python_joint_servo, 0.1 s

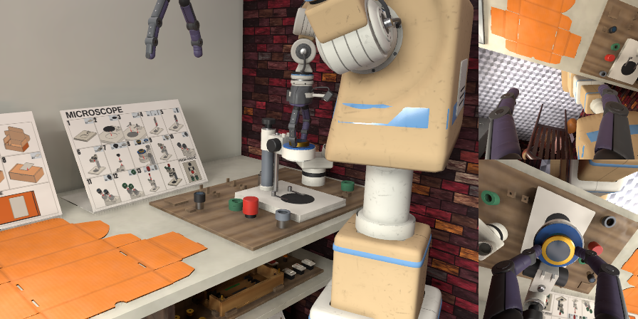R joints 120 20 -114 133 -62 10 110, 276 -171 198, 1 1 -100, 0 100 1, 50, tips 0 -34 146, 0 33 146. L joints 159 24 -136 97 -79 57 -127, 351 291 438, 0 0 -100, 0 -100 0, 126, tips 0 75 146, 0 -74 147. Torso joints 530. Base. Camera -170 1021 452, 45 -86 -24, -88 -47 1
right.servo_j([2.088, 0.356, -1.992, 2.328, -1.080, 0.178, 1.924])
right.gripper.move(0.050)
right.move_thumb(0.000, -0.034, 0.146)
right.move_index(0.000, 0.033, 0.146)
left.servo_j([2.775, 0.422, -2.367, 1.698, -1.371, 0.996, -2.214])
left.gripper.move(0.126)
left.move_thumb(0.000, 0.075, 0.146)
left.move_index(0.000, -0.074, 0.147)
torso.move(0.530)
base.move(0.000, 0.000, 0.000)

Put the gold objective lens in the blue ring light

right.servo_j([2.090, 0.355, -1.990, 2.328, -1.081, 0.181, 1.925])
right.gripper.move(0.056)
right.move_thumb(0.000, -0.037, 0.146)
right.move_index(0.000, 0.037, 0.146)
